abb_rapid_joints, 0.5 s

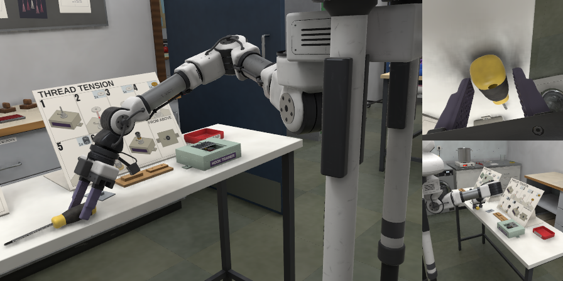R joints 34 105 -106 115 -79 36 173, 677 280 870, 8 55 -83, -99 14 -1, 48. Torso joints 614. Camera -114 725 1259, 63 -73 -28, -77 -63 -7
MoveAbsJ [33.7,104.8,-106.1,114.6,-78.9,35.7,172.7], vmax, fine, tool0;
g_MoveTo 48.3;
Set_torso [613.9];

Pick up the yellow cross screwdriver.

MoveAbsJ [33.7,104.7,-106.2,114.5,-78.9,35.6,172.8], vmax, fine, tool0;
g_MoveTo 1.3;
